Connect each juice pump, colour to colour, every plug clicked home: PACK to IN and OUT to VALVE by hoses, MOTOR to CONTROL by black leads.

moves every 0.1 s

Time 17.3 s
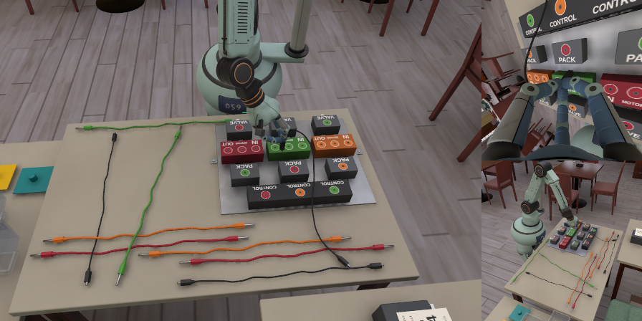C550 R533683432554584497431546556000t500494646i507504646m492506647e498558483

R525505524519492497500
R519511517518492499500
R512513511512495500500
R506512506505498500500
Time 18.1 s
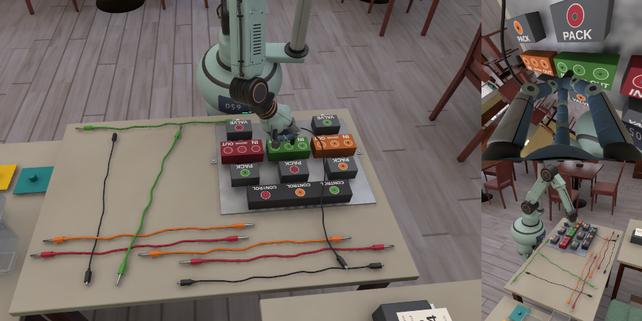C550 R540690440554582520427535558000t500494646i507504646m492506647e502565472

hold
hold
R498501501
R496502503
R496504505
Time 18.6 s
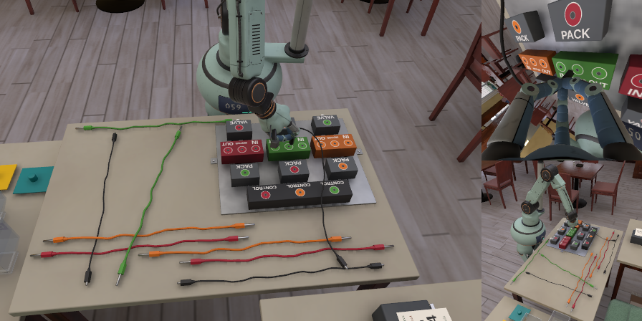C550 R539691441554582520427535558000t500494646i507504646m492506647e501565472

R496504504
R497504502
R499504501
R500504500
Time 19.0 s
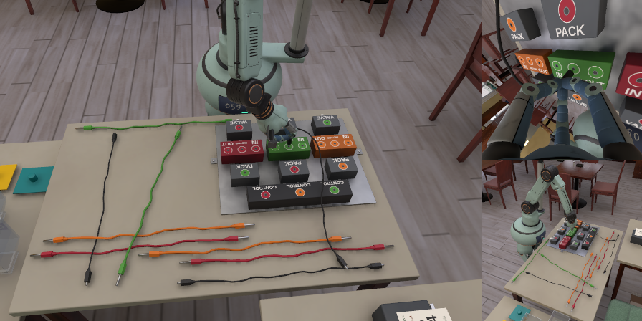C550 R538693442554582520427535558000t500494646i507504646m492506647e501566471

R500503500
R500503500
hold
R500502500
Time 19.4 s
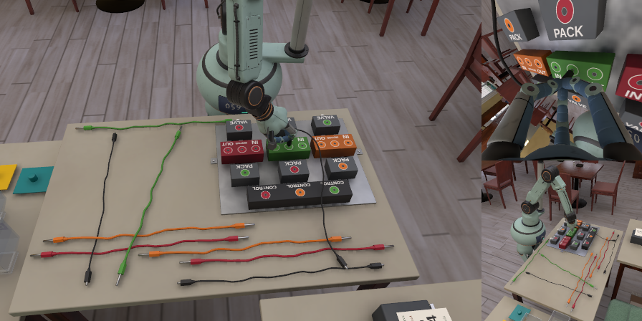C550 R538694442554582520427535558000t500494646i507504646m492506647e501566470

R500502500
R500503500
R500504500
hold
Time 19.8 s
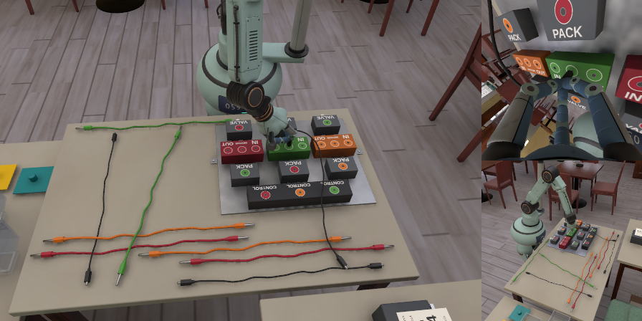C550 R538695442554581520427535558000t500493646i507504646m493506647e501567469

hold
hold
R502501501498500506500
R503501501496500513500
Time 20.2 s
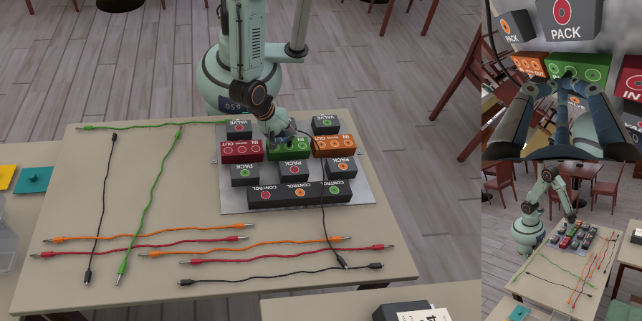C550 R538695442549585518425531558000t500493646i507504646m493506647e502566470

R504500501495500515500
R504500501494500515500
R503500501494500516500
R503500501495500516500
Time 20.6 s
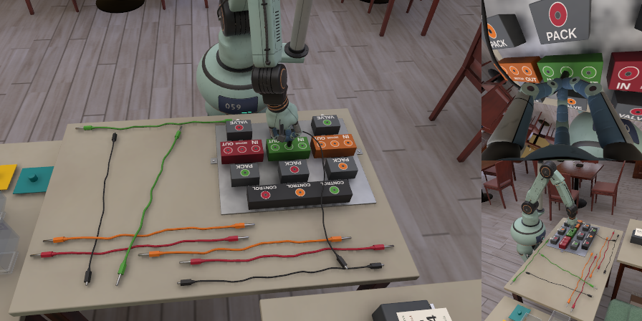C550 R539695442529595511419518556000t500494646i507504646m493506647e507562478

R504500501495500515500
R504500500495500514500
R503501500496500509500
hold
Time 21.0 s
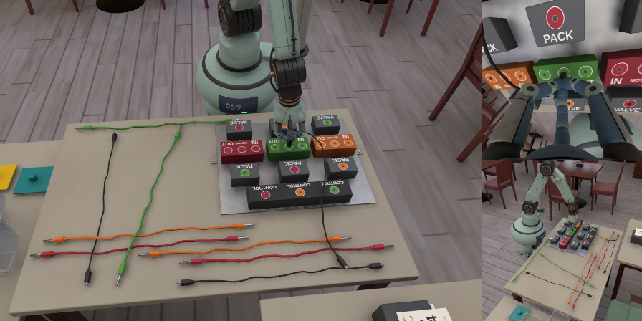C550 R540694442513599505417509555000t500494646i507504646m493506647e511560482

R500501500
hold
R500502500
R500505500
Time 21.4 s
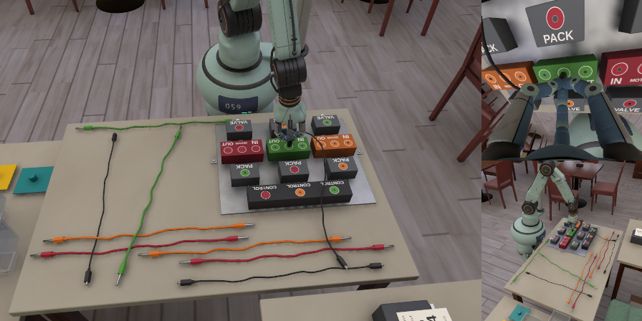C550 R540695442513599505417509555000t500494646i507504646m493506647e511560482

R499509500
R499512501
R500513501
R500513500
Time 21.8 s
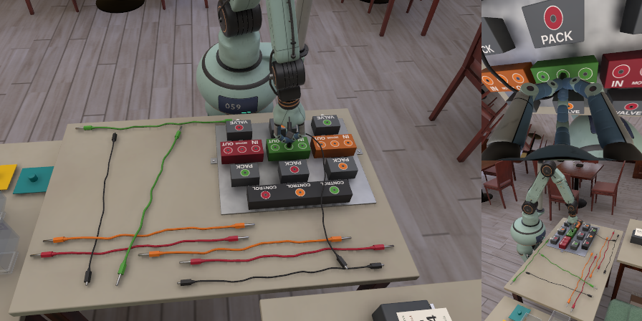C550 R539697442513599505417509555000t500494645i507504646m493508646e512561480

R501516500
R501514500i494496496m508492496
R501513500t500508497i493496496m509492496
Ri493496496m510491496
Rt500510496i492496495m511491495
Rt500511495i491495494m512490494
R502516500t500512494i490494493m513490493
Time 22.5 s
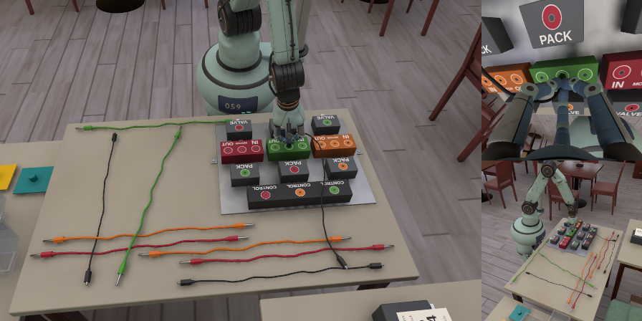C550 R539698442513599505417509555000t500492647i505503645m492507645e512562479

R502519500
R502519500
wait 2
R502514500t500509495i491495495m512490496
R502509500t500502498i499499498m504495499
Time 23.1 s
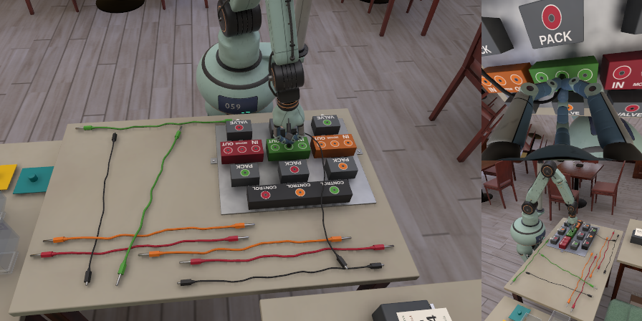C550 R539698442514599505417509555000t500492646i505503644m492507644e512562479

R502505500t500493500i507504501m496500502
R502500500500502500500t500491500i510506502m493502502
R501493500499514500500t500491501i510506503m491502503
R501486500499528501500i505503502m491501503
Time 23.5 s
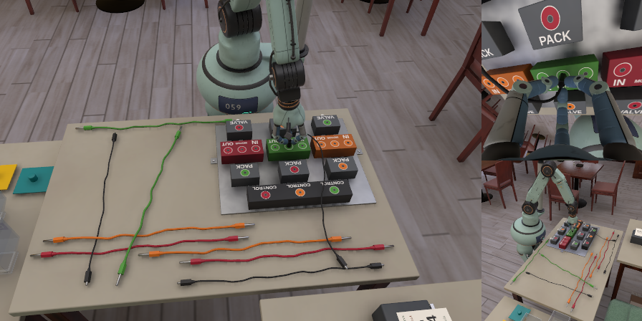C550 R539696442514599504422508562016t500483646i513508646m487508646e512561481

R500482501500533500500t500499500m497501501
R500479501500532500500
R501473497498520499500m501500500
R502469493496505498500
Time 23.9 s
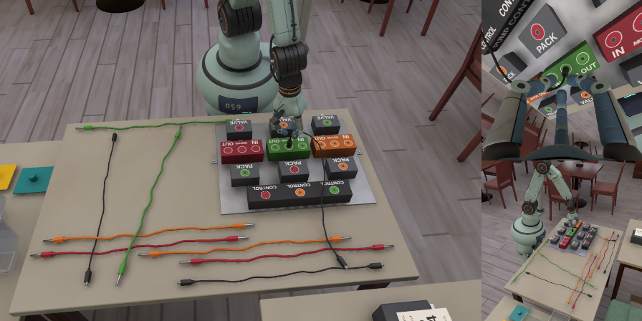C550 R540687442514599496454510588020t500482646i515509647m484509647e508555490

R504474486492494497500
R507484477488487497500
R510493466485481498500
R512498458482478500500
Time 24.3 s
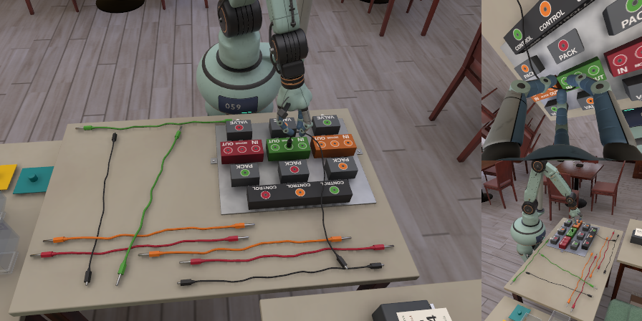C550 R542679434519597485444523579020t500482646i515509647m484509647e506554495

R513500455481477501500
R514501454480477503500
R514501453479477506500
R514501454480478508500
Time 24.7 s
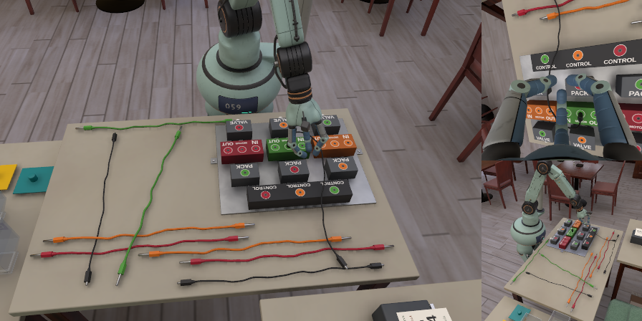C550 R549678411525590464418540541020t500482646i515509647m484509647e510558486

R515501453479479510500
R515502454479479511500
R515505456481480513500
R515510457482482515500
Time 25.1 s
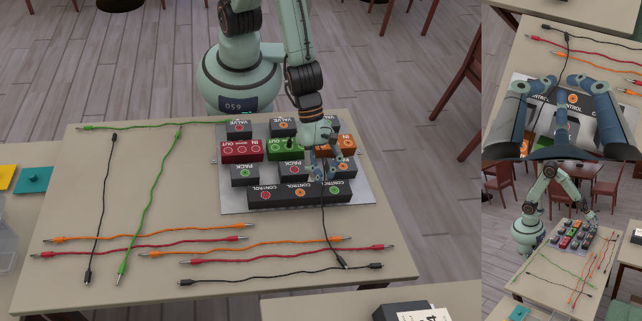C550 R555679390525581446405531502020t500482646i515509647m484509647e515564476

R514518459482483518500
R513525461484484521500
R513530463485484522500
R512533466486484523500
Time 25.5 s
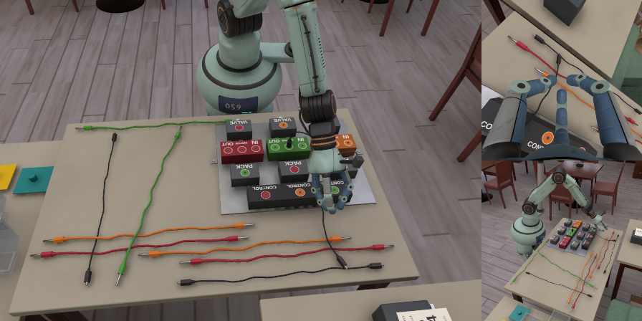C550 R561689372518572433404499473020t500482646i515509647m484509647e523577462

R511532470488486522500
R509529474489489520500
R507527480492492516500
R505525486495494511500
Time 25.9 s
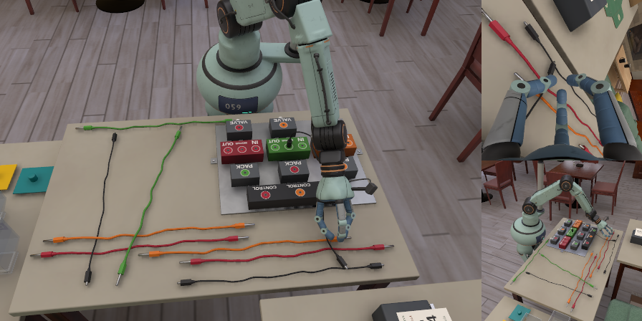C550 R564701360510566425415467460020t500482646i515509647m484509647e531592453

R503521492497497506500
R501516497
R501509500
R500503500
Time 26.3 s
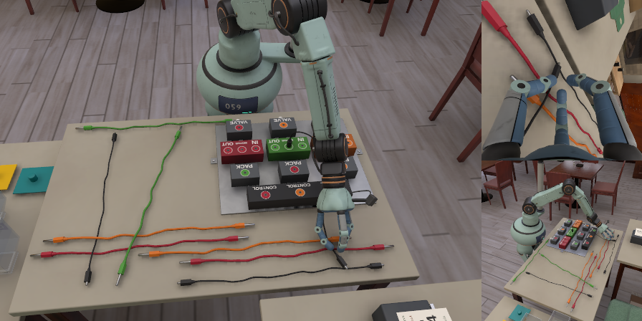C550 R565708358508564424417462459020t500482646i515509647m484509647e533598450

hold
hold
R500506499500494500500
R500511498500488500500
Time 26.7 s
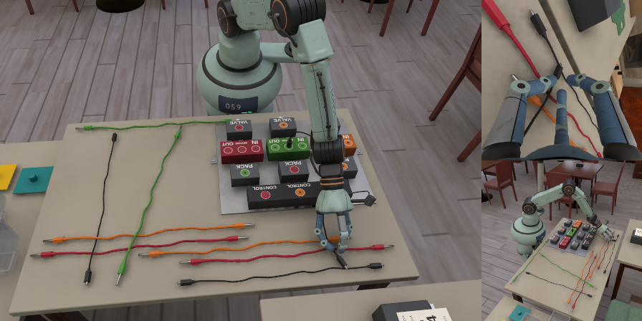C550 R565710358513564424420461454020t500482646i515509647m484509647e533599449

R499513498500487500500
R499511499500489500500
R500510500500493499500
R500508500
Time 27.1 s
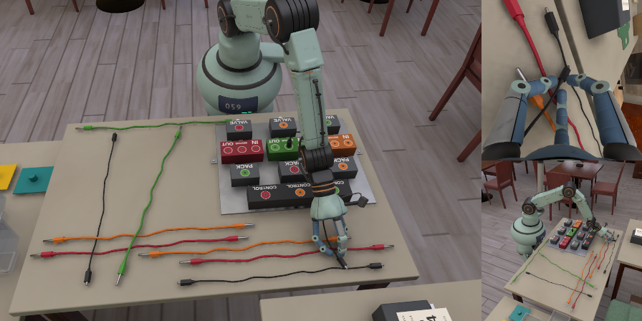C550 R566713357523564426427462444019t500484646i515509647m484509647e529602446

R500507500
R500507500501500501500t500498501
hold
Rt500497502m500498499
